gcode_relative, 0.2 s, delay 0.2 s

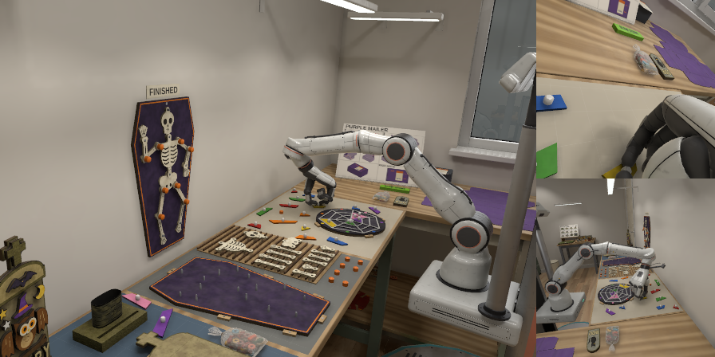R 673 -99 4, 0 0 -100, -61 -79 0, 0, tips 25 52 154, 26 80 157, 9 61 96, -14 57 86, -30 57 78. Base. Camera -127 1537 641, 52 -81 -28, -83 -56 5

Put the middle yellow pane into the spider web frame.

G91 G1 X-1.6 Y0.6 Z13.9 A0.0 B0.1 C1.0 S0.0
M100 (middle) 0.0 0.5 -1.4
M100 (ring) -0.5 0.4 -1.3
M100 (little) -0.3 0.6 -1.4
